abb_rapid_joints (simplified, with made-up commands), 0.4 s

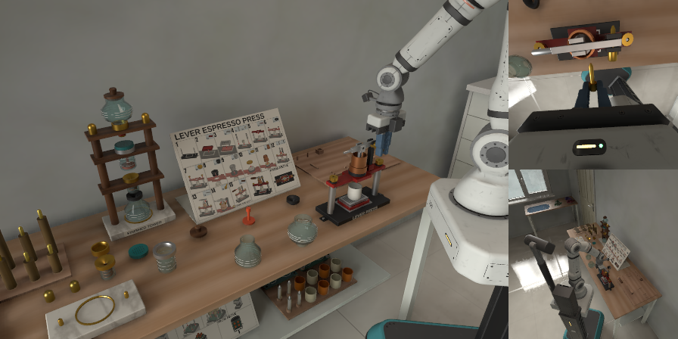R joints 32 0 143 -1 38 19, 303 -154 228, -1 0 -100, -77 -63 1, 13. Torso joints 539. Base. Camera 536 899 717, 13 -87 -47, -99 -13 -2
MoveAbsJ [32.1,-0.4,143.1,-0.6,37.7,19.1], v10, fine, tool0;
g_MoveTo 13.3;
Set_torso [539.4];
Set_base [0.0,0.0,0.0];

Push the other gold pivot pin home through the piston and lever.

MoveAbsJ [30.5,3.3,140.8,-0.1,36.1,20.3], v60, fine, tool0;
g_MoveTo 0.3;
